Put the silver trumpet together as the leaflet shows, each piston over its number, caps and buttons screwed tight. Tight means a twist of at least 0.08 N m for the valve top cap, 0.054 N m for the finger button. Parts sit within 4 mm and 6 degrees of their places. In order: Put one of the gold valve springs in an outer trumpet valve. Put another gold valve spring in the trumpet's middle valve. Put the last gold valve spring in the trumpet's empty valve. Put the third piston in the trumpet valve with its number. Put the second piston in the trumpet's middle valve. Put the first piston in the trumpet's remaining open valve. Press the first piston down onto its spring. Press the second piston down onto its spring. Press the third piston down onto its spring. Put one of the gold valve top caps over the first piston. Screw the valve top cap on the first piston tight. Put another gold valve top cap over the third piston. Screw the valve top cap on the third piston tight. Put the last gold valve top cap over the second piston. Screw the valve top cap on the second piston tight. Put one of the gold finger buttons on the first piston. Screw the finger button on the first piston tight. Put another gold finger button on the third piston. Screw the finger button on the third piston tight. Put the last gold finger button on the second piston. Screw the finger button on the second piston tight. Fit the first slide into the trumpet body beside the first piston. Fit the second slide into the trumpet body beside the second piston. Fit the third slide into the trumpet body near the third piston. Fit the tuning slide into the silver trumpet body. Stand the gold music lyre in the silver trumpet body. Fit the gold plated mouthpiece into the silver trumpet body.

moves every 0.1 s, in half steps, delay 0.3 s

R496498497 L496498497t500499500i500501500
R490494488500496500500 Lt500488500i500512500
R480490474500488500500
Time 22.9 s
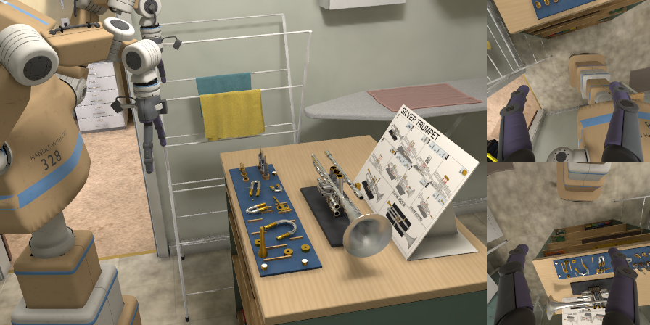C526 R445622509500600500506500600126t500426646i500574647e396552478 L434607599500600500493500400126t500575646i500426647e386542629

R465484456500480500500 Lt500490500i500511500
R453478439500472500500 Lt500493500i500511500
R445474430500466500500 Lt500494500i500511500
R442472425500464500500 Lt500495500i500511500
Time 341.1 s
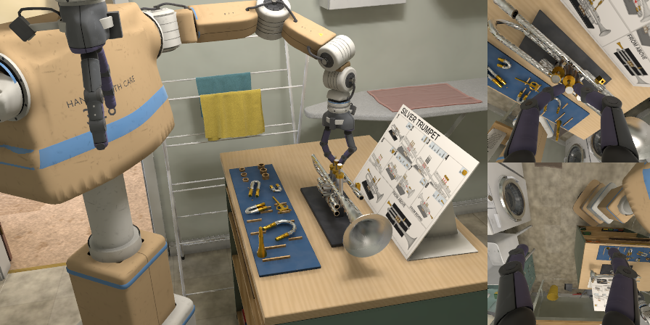C526 R455557400500600500484500599126t500426646i500574647e399493389 L562653551500600500580500440013t500516646i500486646e519557572

L496498502500390500500i500498500
L496496502500390500500t500501501i500497501
L496496500500392500500
L496496498502398500500
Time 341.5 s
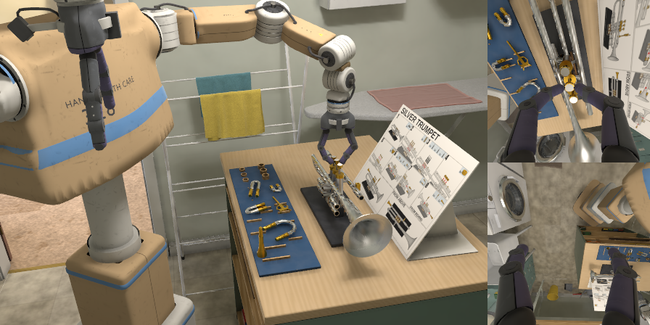C526 R455557400500600500484500599126t500426646i500574647e400493389 L562653550500600500597500523017t500518645i500484646e519560573

L496496498502426500500
L496496498500462500500t500495500i500505500
L496498500500490500500
L496496500500512500500t500499500i500501500
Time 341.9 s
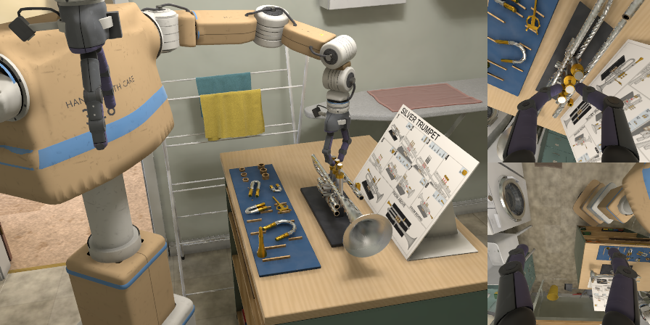C526 R455557400500600500484500599126t500426646i500574647e400493389 L562653550500600500563500578020t500519646i500482646e518563574

L496496498500552500500t500495497i500507497
L496496498500588500500t500489495i500515493
L496496498500604500500t500486494i500520491e504484490
L496496498500608500500t500483492i500522489
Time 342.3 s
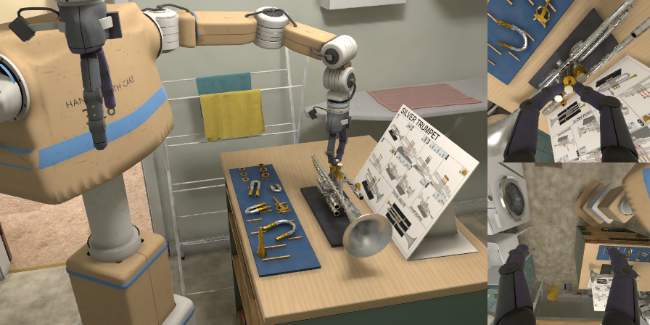C526 R455557400500600500484500599126t500426646i500574647e400493389 L562653551500600500562500579015t500516646i500485647e518563573

L496496498500612500500t500482492i500523489
L494494498498610500500
L494494498498610500500
L494496498500604500500t500487494i500518492
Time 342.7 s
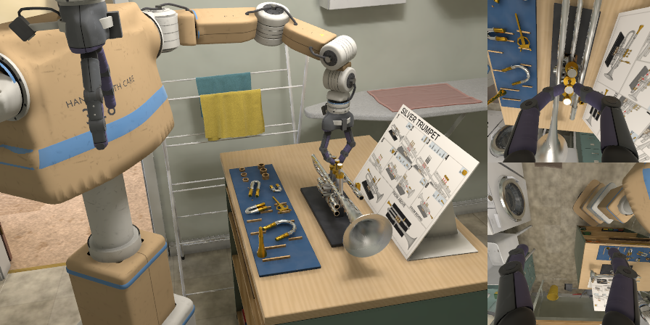C526 R455557400500600500484500599126t500426646i500574647e400493389 L562653551500600500600500503010t500514645i500488645e519560573

L496494496500570498500t500495499i500506498
L494494496500522500500t500501500i500499500
L494496498500464500500t500503500i500497500
L496496498500416500500e504508494
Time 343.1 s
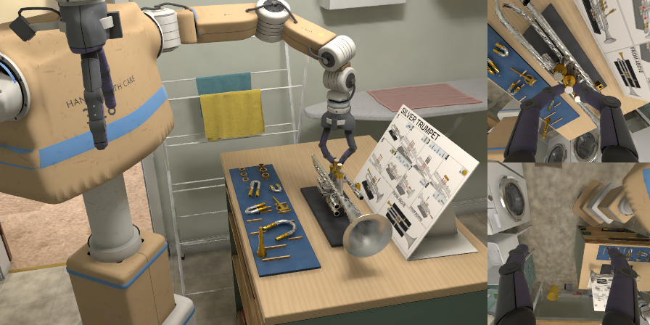C526 R455557400500600500484500599126t500426646i500574647e399493389 L562653551500600500581500441010t500514645i500487645e519557572

L498496500500394500500
L496498500500390500500
L496498500500390500500t500501500i500498500
L496496500500390500500
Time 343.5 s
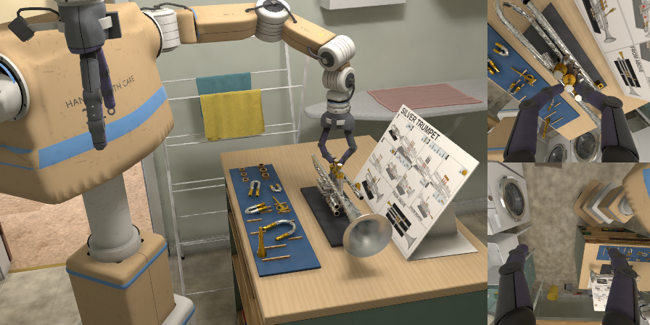C526 R454557400500600500484500599126t500426646i500574647e400493389 L562653550500600500596500472016t500517646i500485646e519558573

L496496500502390500500t500501500
L496496500502398500500i500499501
L496496498500428500500i500499501
L496496498500464500500t500496501i500503501
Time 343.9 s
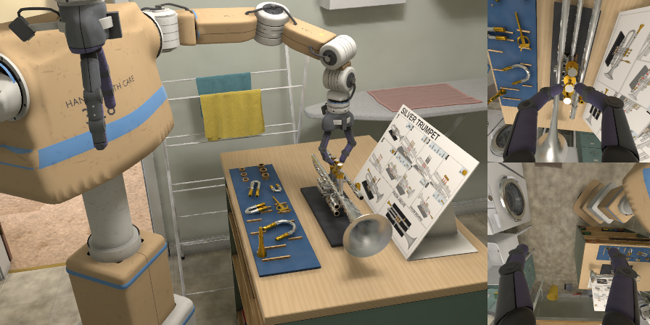C526 R455557400500600500484500599126t500426646i500574647e400493389 L562653551500600500586500551019t500518646i500483646e518562573

L496498500500490500500t500496500i500505500
L496496498500510500500t500496500
L496496498500550500500t500495498i500508497
L496496498500590498500t500490495i500515493
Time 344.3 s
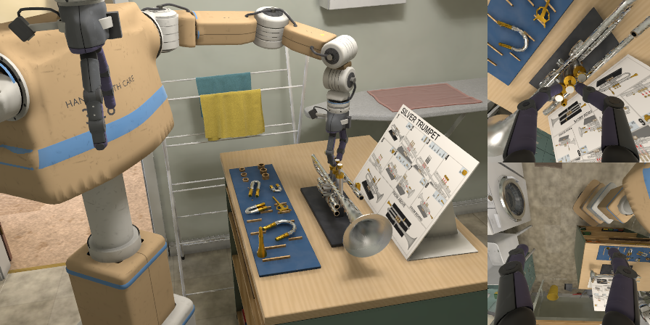C526 R455557400500600500484500599126t500426646i500574647e400493389 L562653550500600500555500584017t500517646i500483647e518563573

L496496498500608498500t500487494i500518491e506482494
L496496498500610500500i500516493
L496494498500610500500t500485493i500520490
L494494498500608500500t500484492i500522489
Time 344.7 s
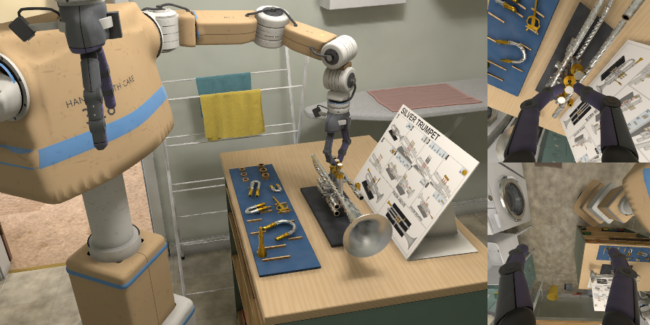C526 R455557400500600500484500599126t500426646i500574647e400493389 L562653551500600500590500543011t500514645i500487645e518561574

L496494498500612500500t500483492i500523489
L496494498500602500500
L494494498500564500500t500483492i500524488
hold
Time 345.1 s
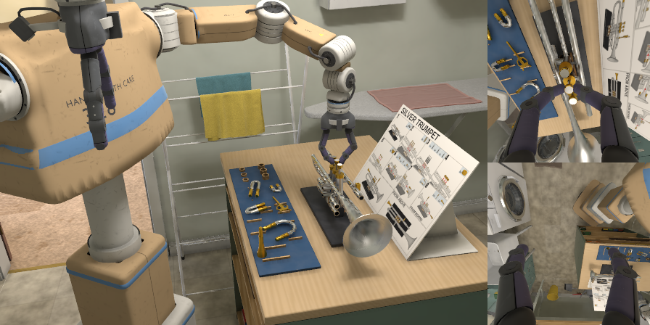C526 R455557400500600500484500599126t500426646i500574647e400493389 L562653551500600500596500472010t500514645i500488645e519558572

hold
Li500523489
L496494496500500500500t500487495i500517493
L496494496500504500500t500496499i500506498
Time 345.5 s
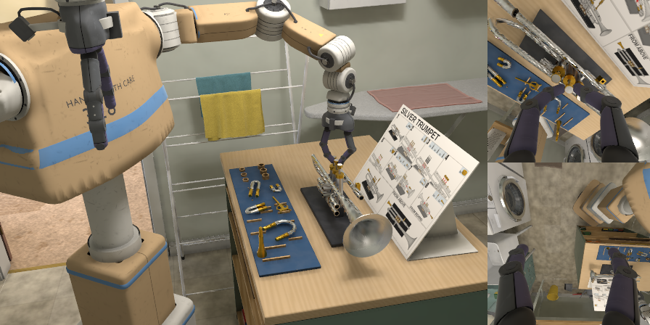C526 R455557400500600500484500599126t500426646i500574647e399493389 L562653551500600500578500438010t500514645i500488645e519557572

L494494498500498500500t500501500i500499500
L494496498500458498500t500503500i500498500
L496496498500414498500
L496496500500394500500
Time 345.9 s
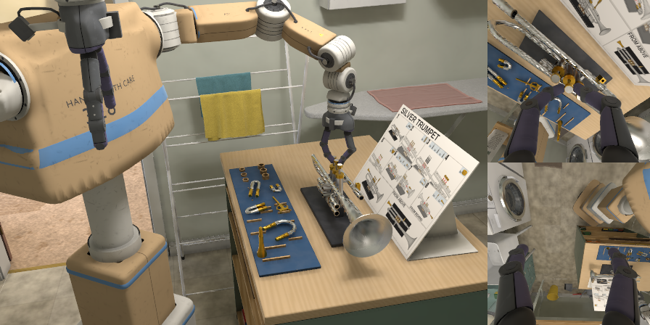C526 R455557400500600500484500599126t500426646i500574647e399493389 L562653551500600500578500437012t500515646i500486646e519557572

L496498502500392500500i500499500
L496498500500390500500i500498500
L496496500500390500500t500501500i500497500e504512494
L496496500500392500500
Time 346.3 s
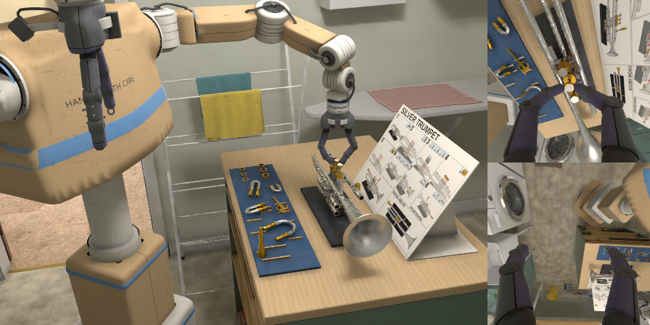C526 R455557400500600500484500599126t500426646i500574647e400493389 L562653550500600500599500513016t500517646i500485646e519560573

L496496498500396500500
L496498498500428500500t500501500
L496496500500462500500t500496500i500504500
L496496500500490500500
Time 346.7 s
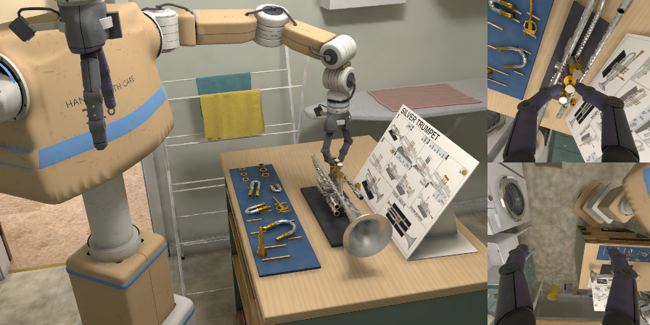C526 R455557400500600500484500599126t500426646i500574647e400493389 L562653550500600500568500573019t500518646i500482646e518563574

L496496498500512500500t500496500
L496496498500552500500i500503499
L496496498500588500500t500491496i500514494
L496498498500606500500t500483492i500524488
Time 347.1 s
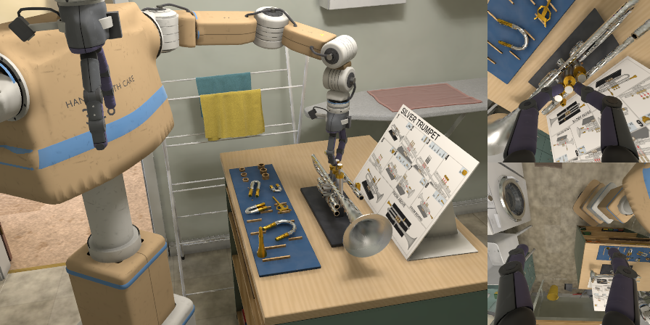C526 R455557400500600500484500599126t500426646i500574647e400493389 L562653551500600500558500582014t500516646i500485646e518563574

L496496498500610498500t500481490i500524487e506482494
L496496496500612498500t500481491i500524488
L496494496500612500500
L496494496500608500500t500481491i500525488
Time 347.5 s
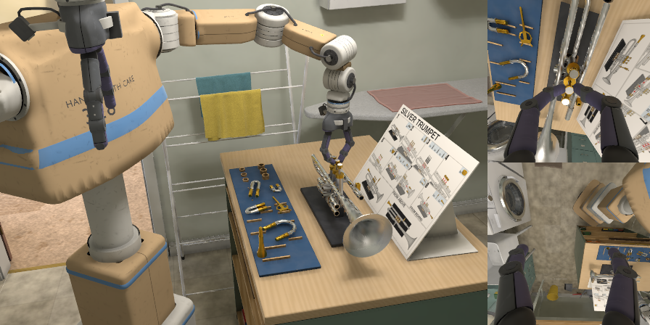C526 R455557400500600500483500599126t500426646i500574647e400493389 L562653551500600500597500524009t500514645i500488645e519561573

L494494494498602500500t500485493i500519491
L494494494500570500500t500495498i500507497
L494496496500524500500t500501500i500499500
L494496496500464500500t500503500i500498500
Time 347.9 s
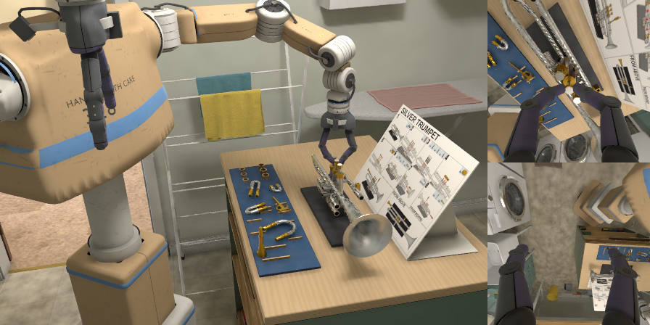C526 R455557400500600500484500599126t500426646i500574647e399493389 L562653551500600500581500441010t500514645i500488645e519557573

L494496496500416500500t500502500
L496496498500394500500
L496498500500390500500
L496498502500390500500
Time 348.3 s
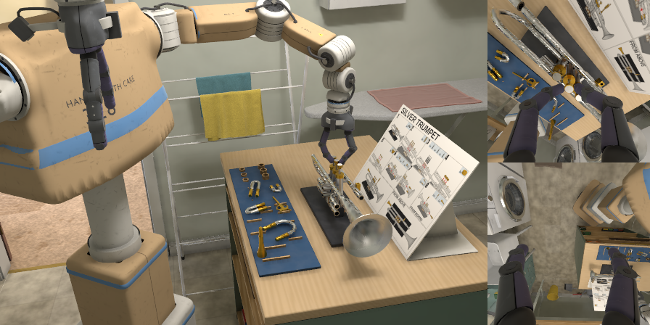C526 R454557400500600500484500599126t500426646i500574647e399493389 L562653550500600500593500463015t500517645i500485645e519558572

L496496502500392500500e498510498
L496496500500390500500
L496496498500398500500
L496496498500426500500
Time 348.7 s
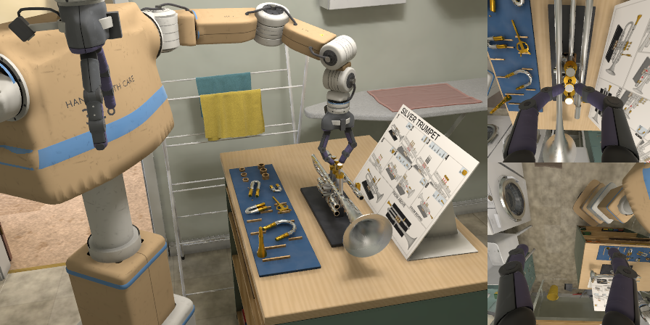C526 R455557400500600500484500599126t500426646i500574647e400493389 L562653551500600500591500543015t500517645i500486645e518561573

L496496498500462500500t500496500i500502501
L496498500500490500500
L496496500500512500500t500497499i500504499
L496496498500552500500t500487494i500520490
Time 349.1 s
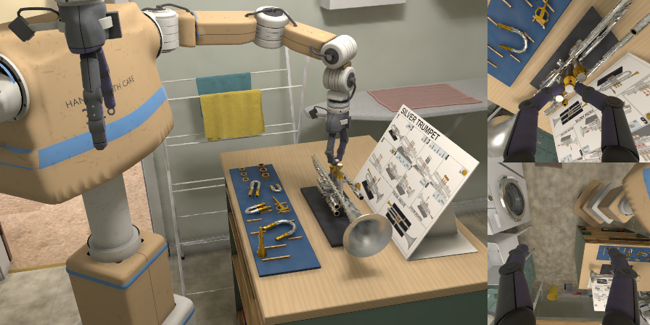C526 R455557400500600500484500599126t500426646i500574647e400493389 L562653550500600500555500583015t500517646i500485646e518563574

L496496498500588498500t500478488i500533480
L496496498500606498500t500480490i500529483
L496496498500610500500t500480490i500529484
L496496498500608500500e506480486
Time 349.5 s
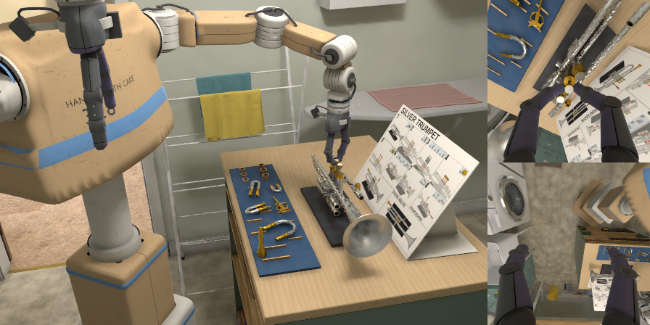C526 R455557400500600500484500599126t500426646i500574647e400493389 L562653551500600500580500560010t500514645i500488645e518562574

L496494498500610500500
L496494498500608500500
L496496498500602498500
L494496498500564498500
